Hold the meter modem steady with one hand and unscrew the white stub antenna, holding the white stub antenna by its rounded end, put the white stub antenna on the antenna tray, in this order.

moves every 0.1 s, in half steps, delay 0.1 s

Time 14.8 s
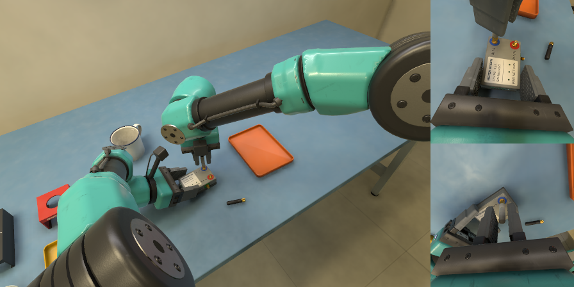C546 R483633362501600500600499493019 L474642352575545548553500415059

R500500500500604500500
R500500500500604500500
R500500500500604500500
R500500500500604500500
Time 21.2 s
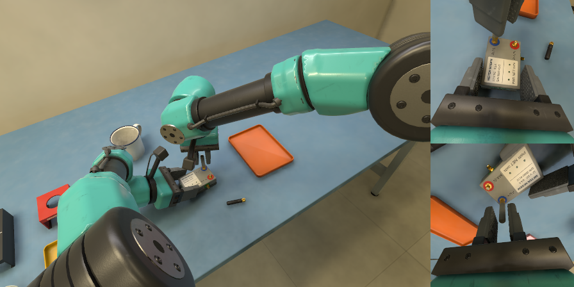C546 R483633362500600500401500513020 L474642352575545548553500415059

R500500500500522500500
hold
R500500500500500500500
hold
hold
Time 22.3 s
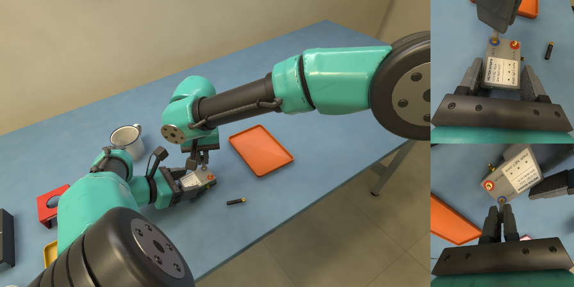C546 R483633362500600500405500470008 L474642352575545547553500415059

R500500500501396498500
R500500500500396500500
R500500500500394500500
R502500501501396498500
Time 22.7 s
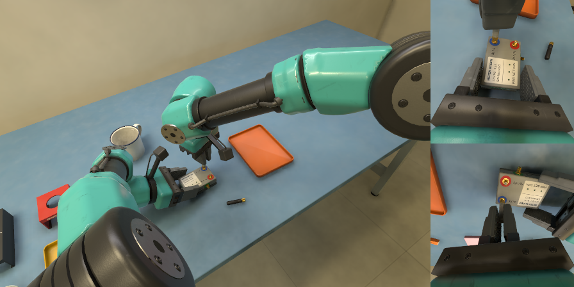C546 R483633362500600500456500410008 L474642352575545547553500415059

R502500501501396498500
R500500500501396498500
R500500500501394498500
R500500500501396498500
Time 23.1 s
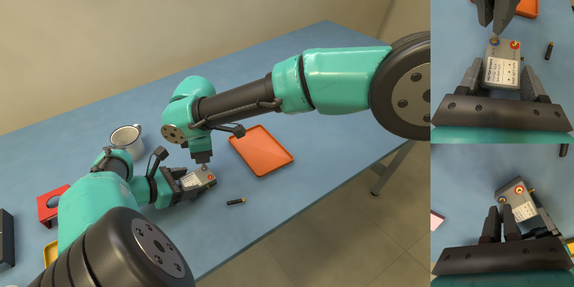C546 R483633362500600500534500406008 L474642352575545548553500415059

R502500501501396498500
R502500501501396498500
R500500503500394500500
R499500502500394500500
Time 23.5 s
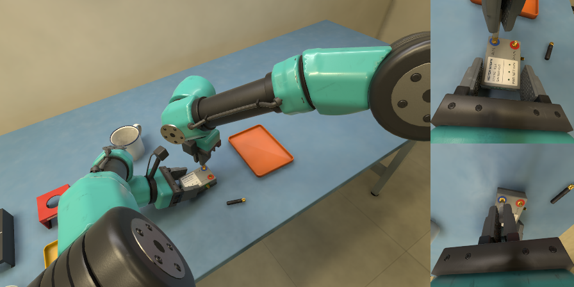C546 R483633362501600500591499459008 L474642352575545548553500415059

R500500500503394500500
R500500500502396501500
R502500501500394500500
R500500503501394498500
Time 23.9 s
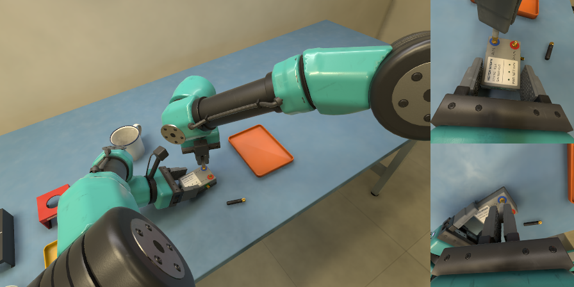C546 R483633362500600500592500538008 L474642352575545548553500415059

R499500502501396498500
R500500500500402500512
R500500500500440500500
R500500500500484500500
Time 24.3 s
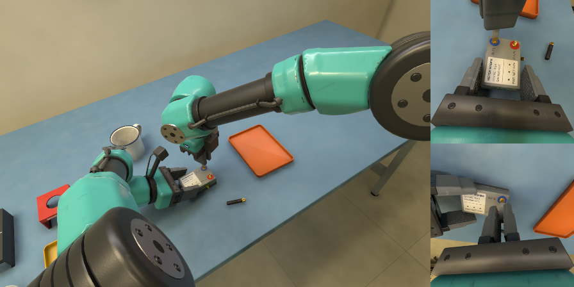C546 R483633362501600500550500587018 L474642352575545548553500415059

R500500500500540500500
R500500500500584500500
R500500500500602500500
R500500500500604500500
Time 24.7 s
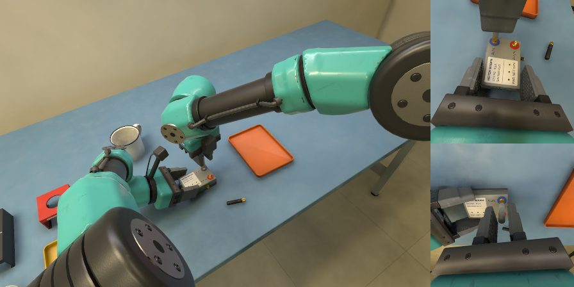C546 R483633362501600500586500551020 L474642352575545548553500415059

R500500500500604500500
R500500500500604500500
R500500500500604500500
R500500500500606500500
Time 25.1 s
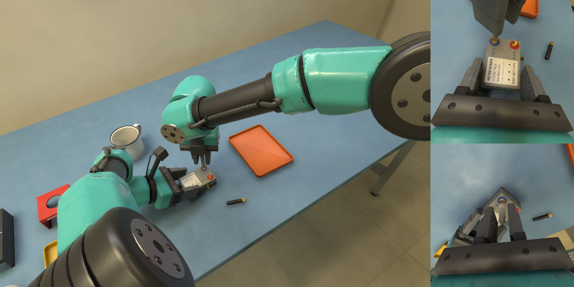C546 R483633362501600500596499473020 L474642352575545548553500415059

R500500500500604500500
R500500500500604500500
R500500500500604500500
R500500500500608500500
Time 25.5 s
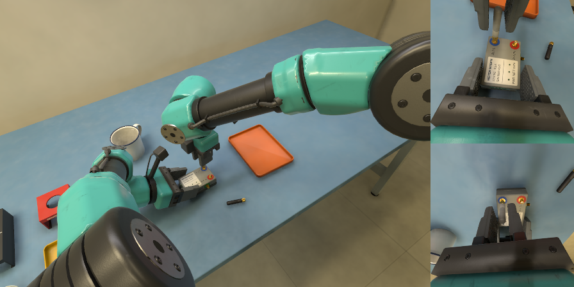C546 R483633362501600500547500412020 L474642352575545548553500415059

R500500500500604500500
R500500500500604500500
R500500500500604500500
R500500500500604500500
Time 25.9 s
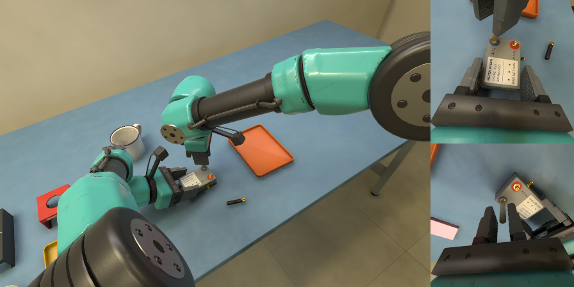C546 R483633362501600500469500405020 L474642352575545548553500415059

R500500500500606503500
R500500500500606503500
R500500500500604500500
R500500500500604500500
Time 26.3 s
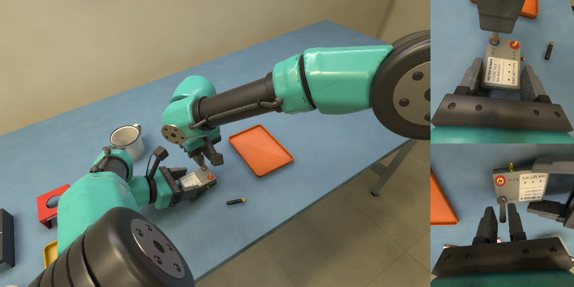C546 R483633362501600500410501457020 L474642352575545548553500415059

R500500500499604502500
R500500500499596502480
R500500500500562500500
R500500500500516500500
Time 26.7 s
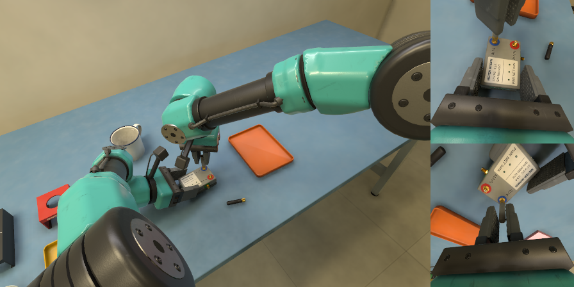C546 R483633362500600500402500522009 L474642352575545547553500415059

R500500500500460500500
R500500500500416500500
R500500500500398500500
R500500500501394498500
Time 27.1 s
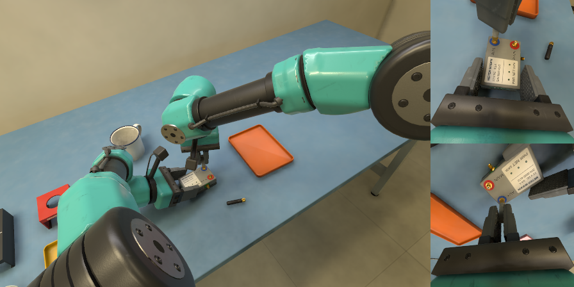C546 R483633362500600500405500470008 L474642352575545547553500415059

R500500500501396498500
R500500500500394500500
R500500500500396500500
R500500500501394498500
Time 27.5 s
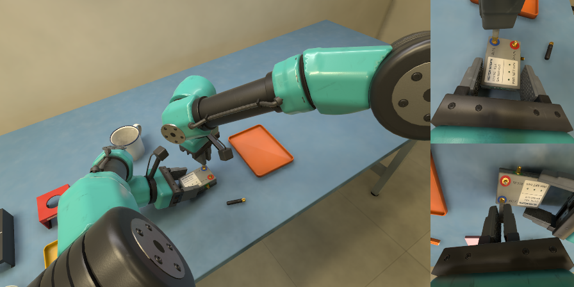C546 R483633362500600500455500411008 L474642352575545547553500415059

R502500501501394498500
R502500501501394498500
R502500501501394498500
R500500500501394498500
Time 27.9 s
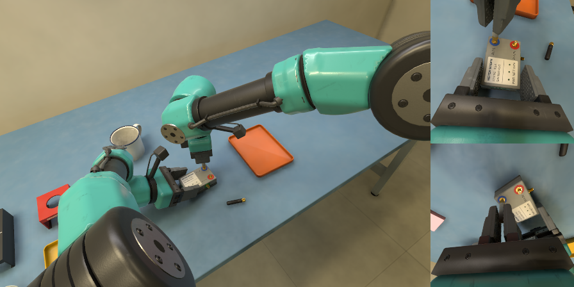C546 R483633362500600500534500406008 L474642352575545547553500415059

R500500500501394498500
R502500501501396498500
R502500501500396500500
R500500503500394500500
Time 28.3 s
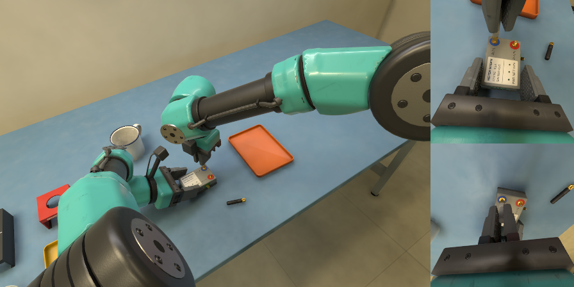C546 R483633362500600500591499459008 L474642352575545548553500415059

R499500502503396500500
R500500500503396500500
R500500500500394500500
R500500503500394500500
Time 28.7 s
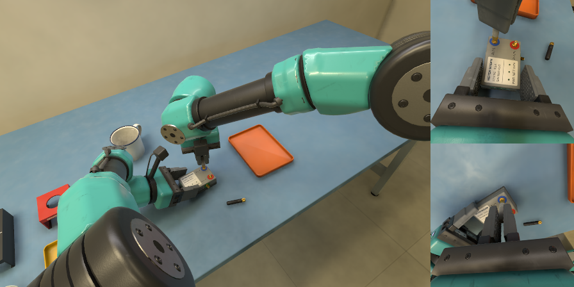C546 R483633362501600500592500538008 L474642352575545548553500416059

R500500503503396500500
R499500502503402500500
R500500500500440500500
R500500500500478500500
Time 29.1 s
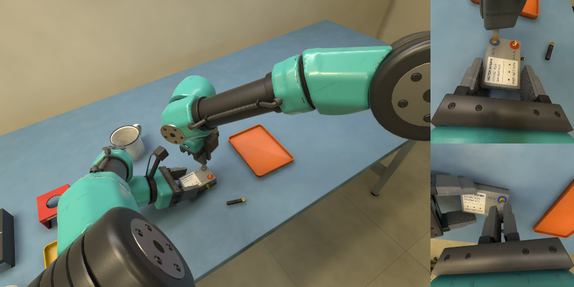C546 R483633362501600500550500587008 L474642352575545548554500416059

hold
hold
R499500502500500500511
R499500502500506500500
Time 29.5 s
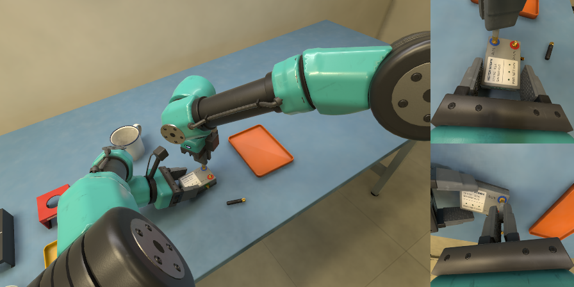C546 R483633362501600500548500588012 L474642352575545548554500416059

R500500500500544500500
R500500500502584501500
R500500500502600501500
R500500500500604500500
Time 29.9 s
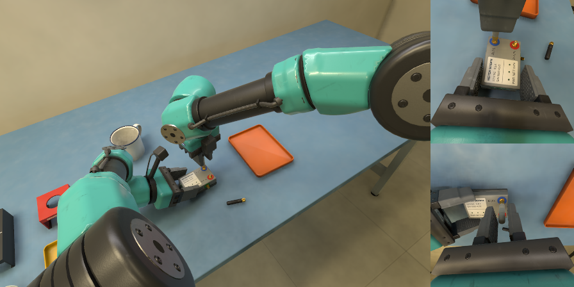C546 R483633362500600501586499551019 L474642352575545548553500415059

R500500500500606500500
R500500500500606500500
R500500500499606502500
R500500500499604502500
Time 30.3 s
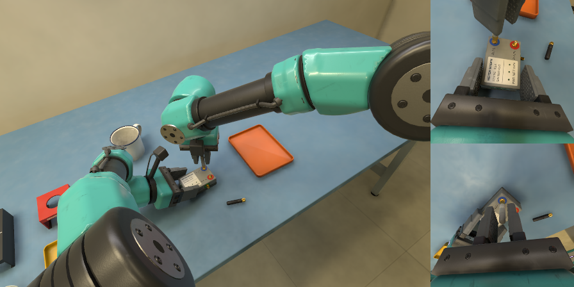C546 R483633362500600500596500474019 L474642352575545548553500415059

R500500500500606500500
R500500500500604500500
R500500500500606500500
R500500500500604500500
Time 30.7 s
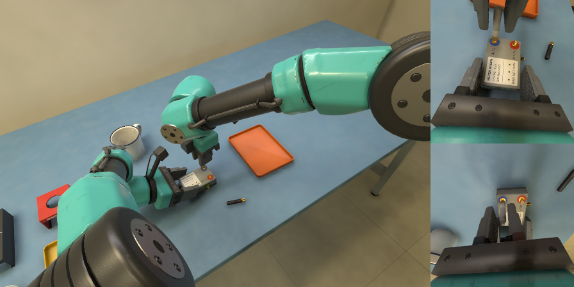C546 R483633362501600500548500412019 L474642352575545548553500415059

R500500500500606500500
R500500500500604500500
R500500500499604502500
R500500500499606502500
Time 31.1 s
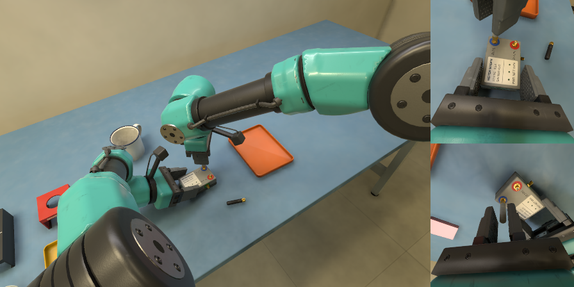C546 R483633362501600500470500405019 L474642352575545548553500415059

R500500500500606500500
R500500500500606500500
R500500500500606500500
R500500500500606500500
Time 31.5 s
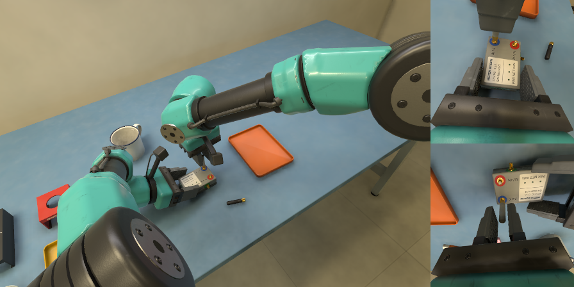C546 R483633362501600500410501457019 L474642352575545548553500415059

R500500500500604500500
R500500500500598500480
R500500500502560501500
R500500500502516501500
